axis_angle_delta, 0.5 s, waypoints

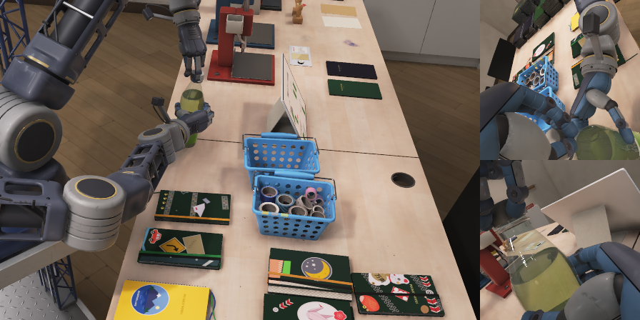R 74 610 112, -87 47 -17, 47 88 -2, 52, tips 18 10 105, 17 75 105, 2 74 105, -11 73 102. L 69 609 204, 0 0 -100, -96 29 0, 4, tips 8 -31 101, 18 -38 99, 5 -59 106, -8 -36 47. Camera 981 -108 839, -56 56 -61, 67 74 7

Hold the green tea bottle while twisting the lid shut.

right position: -0.2 -0.2 0.0; rotation: 0.77 -0.55 0.31 1.0; gripper: 3.7; thumb: -1.0 3.4 -1.0; index: 0.1 -2.6 -0.3; middle: 0.1 -1.3 -0.2; ring: 0.1 -0.6 -0.1
left position: 0.1 0.1 -0.1; rotation: 0.98 0.15 -0.13 0.1; gripper: 4.8; thumb: 0.4 2.5 0.2; index: 0.3 -2.9 0.5; middle: 0.1 -1.4 -0.1; ring: 0.0 0.1 0.4
